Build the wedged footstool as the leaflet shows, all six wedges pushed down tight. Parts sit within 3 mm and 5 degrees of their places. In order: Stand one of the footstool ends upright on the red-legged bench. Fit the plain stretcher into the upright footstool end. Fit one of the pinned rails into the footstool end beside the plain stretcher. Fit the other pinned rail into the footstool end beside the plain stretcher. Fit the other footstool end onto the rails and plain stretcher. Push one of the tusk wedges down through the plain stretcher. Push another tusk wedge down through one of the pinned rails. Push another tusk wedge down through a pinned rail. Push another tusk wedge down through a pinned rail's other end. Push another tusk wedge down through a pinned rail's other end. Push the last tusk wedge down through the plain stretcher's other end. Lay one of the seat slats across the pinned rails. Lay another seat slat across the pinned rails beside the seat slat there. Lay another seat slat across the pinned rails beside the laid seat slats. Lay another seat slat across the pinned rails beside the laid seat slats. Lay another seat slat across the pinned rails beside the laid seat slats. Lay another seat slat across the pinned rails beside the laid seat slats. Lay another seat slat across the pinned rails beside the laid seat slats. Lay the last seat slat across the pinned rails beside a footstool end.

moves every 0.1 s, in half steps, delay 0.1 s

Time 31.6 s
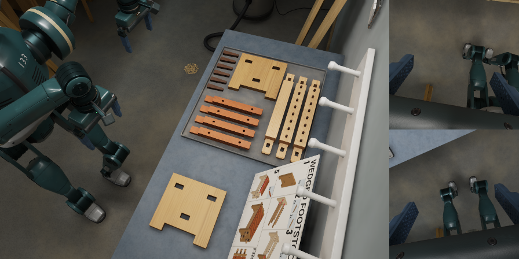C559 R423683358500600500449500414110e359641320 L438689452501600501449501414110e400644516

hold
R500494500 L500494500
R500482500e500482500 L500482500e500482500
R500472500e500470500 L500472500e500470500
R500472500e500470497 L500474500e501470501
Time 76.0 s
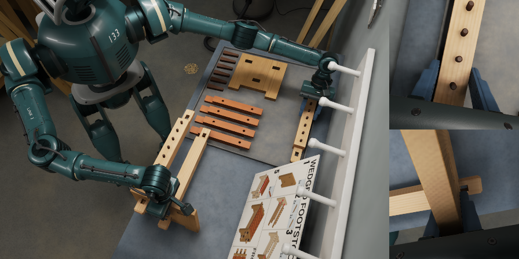C559 R462730317500600498462498407018e390679339 L588755412484591461407500536040e527697460

L500504500500500500490
L500504500500500500490
L500504500500500500490
hold
hold
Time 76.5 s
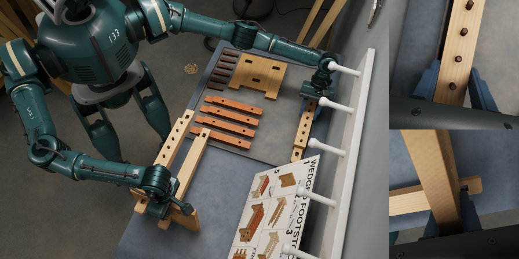C559 R462730317500600498462498407018e391679340 L588755412484590460407500536039e527697460

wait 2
L500474500
L496446501
L477428503497498500500e505486572
L451430505
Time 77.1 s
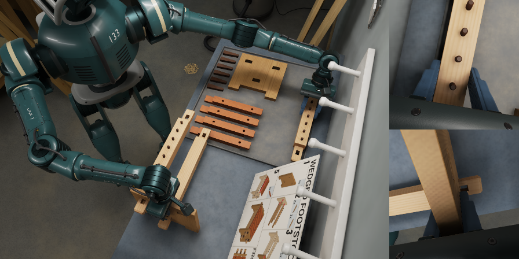C559 R462730317500600498462499407018e390679339 L587748412485591460407500536039e528696467

L424440509
L405446508
L397450508499502501500
L395452504
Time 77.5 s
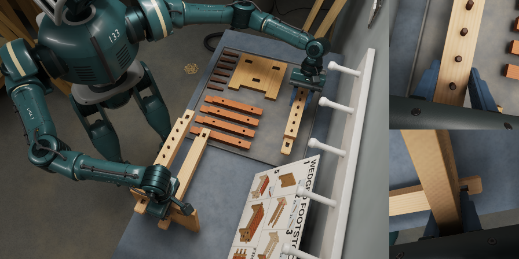C559 R462730317500600498462498407018e390679339 L573738413485590459406501535039e526692485

L395454495497502503500
L395458487
L395464478
L394470468
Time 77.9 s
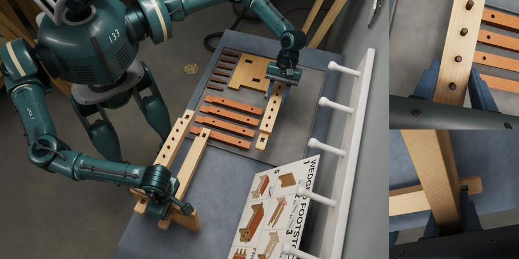C559 R462730317500600498462498407018e390679339 L549728411484590458407500536039e522672500

L399476457
L405482449
L409486441e515576462
L409488436e515594445
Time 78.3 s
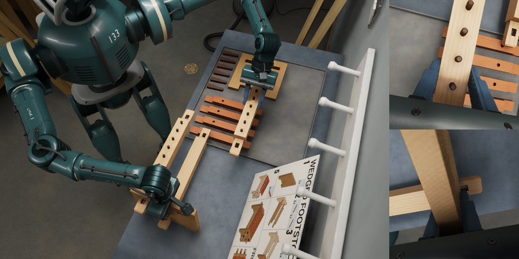C559 R462730317500600498462498407018e390679339 L527725402483589458407500537039e524679497

L410490432497502500500
L409494433496500501500
L410492432
L413492432
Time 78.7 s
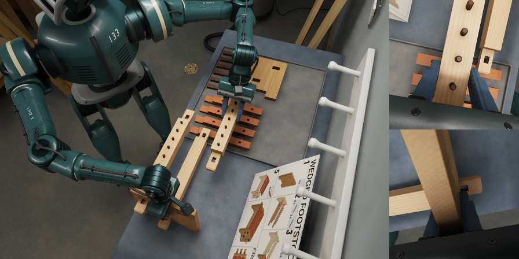C559 R462730317500600498462498407018e390679339 L511723389483589457407500537039e526693485

L427492431499502501500
L443494433
L457496435
L466496441
